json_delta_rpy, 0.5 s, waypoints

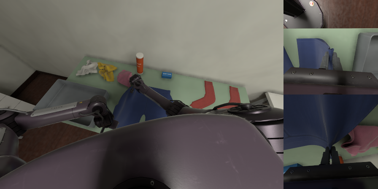R 616 -107 77, 45 -15 -88, 51 85 11, 5. L 281 149 157, 7 10 -99, 56 82 12, 10. Base. Head -15 62. Camera 118 -15 806, 45 -12 -88, -26 -97 0

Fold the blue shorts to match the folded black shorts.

{"right": {"position": {"x": -4.2, "y": -7.9, "z": 9.1}, "rotation": {"roll": 1.9, "pitch": -1.6, "yaw": 0.0}, "grip": 0.00}, "left": {"position": {"x": -13.2, "y": -23.7, "z": 22.4}, "rotation": {"roll": 2.8, "pitch": -1.2, "yaw": -0.9}, "grip": 0.05}, "head": {"pan": 0.2, "tilt": -0.1}}
